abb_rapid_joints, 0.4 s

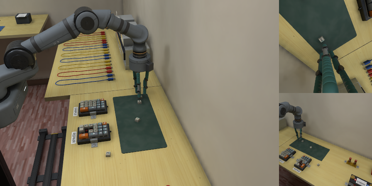R joints -40 32 60 60 -20 71 72, 662 174 34, 0 0 -100, -99 -13 0, 30. Torso joints 775. Base. Camera 486 -831 687, 14 83 -54, 98 -17 -1
MoveAbsJ [-40.2,31.7,59.9,59.6,-19.7,70.8,71.7], vmax, fine, tool0;
g_MoveTo 30.0;
Set_torso [774.8];
Set_base [0.0,0.0,0.0];

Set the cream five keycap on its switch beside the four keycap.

MoveAbsJ [-40.3,31.9,60.4,59.7,-19.4,70.1,71.7], vmax, fine, tool0;
Set_base [0.0,0.1,0.0];
